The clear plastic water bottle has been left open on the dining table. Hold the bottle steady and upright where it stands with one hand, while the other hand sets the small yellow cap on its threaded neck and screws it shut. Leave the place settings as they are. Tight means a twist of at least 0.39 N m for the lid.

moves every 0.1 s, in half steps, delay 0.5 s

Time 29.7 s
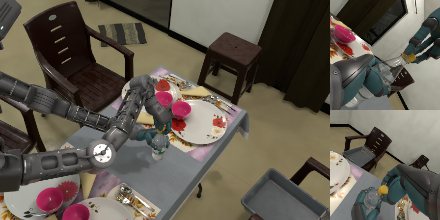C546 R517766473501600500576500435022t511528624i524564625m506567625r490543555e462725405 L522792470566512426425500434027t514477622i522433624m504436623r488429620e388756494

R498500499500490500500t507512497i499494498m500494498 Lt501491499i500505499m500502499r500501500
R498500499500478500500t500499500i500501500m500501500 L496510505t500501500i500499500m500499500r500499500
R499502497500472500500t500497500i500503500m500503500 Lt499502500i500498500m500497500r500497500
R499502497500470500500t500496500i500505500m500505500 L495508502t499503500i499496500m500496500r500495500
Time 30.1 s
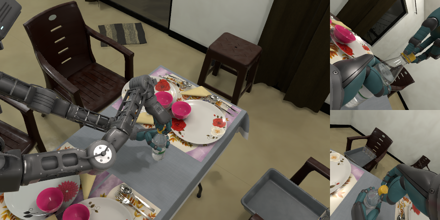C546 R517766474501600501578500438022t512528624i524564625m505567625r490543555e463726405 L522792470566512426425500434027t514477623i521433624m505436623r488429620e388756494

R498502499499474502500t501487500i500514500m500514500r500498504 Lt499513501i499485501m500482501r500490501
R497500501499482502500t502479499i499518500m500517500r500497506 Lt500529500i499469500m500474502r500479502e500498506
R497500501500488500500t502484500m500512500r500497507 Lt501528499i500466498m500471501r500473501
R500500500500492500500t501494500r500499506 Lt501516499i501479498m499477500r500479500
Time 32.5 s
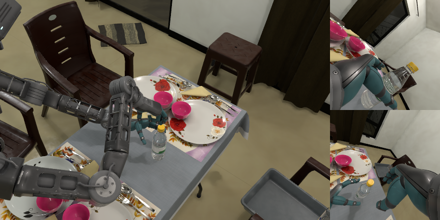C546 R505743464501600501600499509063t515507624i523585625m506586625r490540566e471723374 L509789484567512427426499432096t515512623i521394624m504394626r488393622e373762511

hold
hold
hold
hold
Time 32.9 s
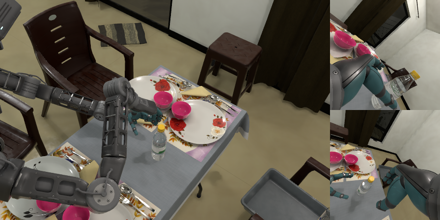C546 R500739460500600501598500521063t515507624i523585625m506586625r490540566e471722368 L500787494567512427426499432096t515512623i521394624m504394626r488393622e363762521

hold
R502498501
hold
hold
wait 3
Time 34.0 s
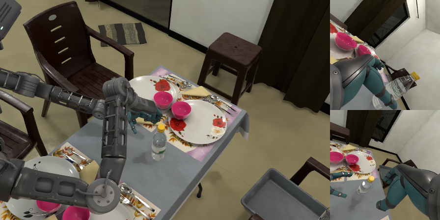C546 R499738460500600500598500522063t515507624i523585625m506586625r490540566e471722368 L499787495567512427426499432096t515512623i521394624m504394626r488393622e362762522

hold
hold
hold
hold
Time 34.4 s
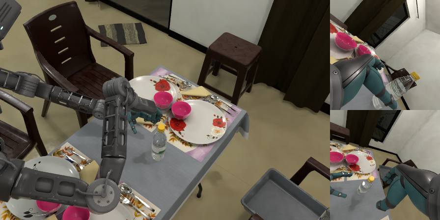C546 R499738460500600500598500522063t515507624i523585625m506586625r490540566e471722368 L499787495567512427426499432096t515512623i521394624m504394626r488393622e362762522

done
